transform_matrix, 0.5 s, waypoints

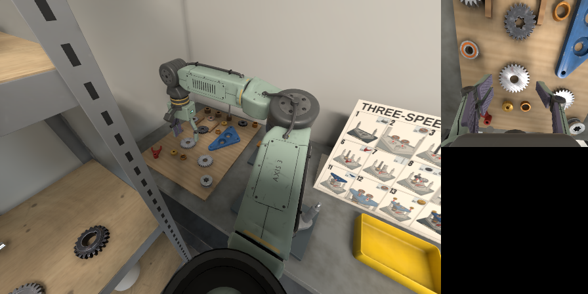R 747 170 64, 1 0 -100, -39 -92 0, 79. Base. Head 3 44. Camera 238 4 492, 72 4 -69, 5 -100 0
matrix: 0.922 -0.387 0.006 0.747 -0.387 -0.922 -0.001 0.170 0.006 -0.001 -1.000 0.064; gripper: 0.079
base: 0.000 0.000 0.000
head: 0.054 0.766

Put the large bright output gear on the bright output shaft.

matrix: 0.922 -0.387 0.006 0.747 -0.387 -0.922 -0.001 0.170 0.006 -0.001 -1.000 0.031
